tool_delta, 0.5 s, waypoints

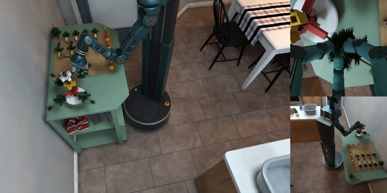R -412 1001 814, -21 98 -7, 51 17 84, 18, tips 0 -18 152, 15 9 152, -15 8 152. Base. Camera 2048, 2 85 53, 100 -2 0

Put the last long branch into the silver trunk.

R488491501501500503485t500511495i484491491m516491491 B500500500
